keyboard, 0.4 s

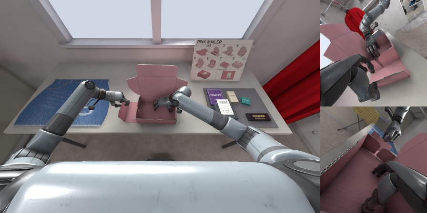R 18 651 378, -1 100 5, -98 -2 21, 88, tips 17 -6 123, 28 99 125, 6 99 125, -17 99 121. L -242 599 381, 21 98 4, -95 21 -21, 14, tips 17 -24 106, 26 -66 107, 6 -44 67, -13 -41 60. Base. Camera 668, 0 85 53, 100 0 0

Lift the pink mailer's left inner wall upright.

R> x15 thumb 0 -1 -1 L> x7 thumb 0 -4 0 index 0 5 0 ring 0 1 1
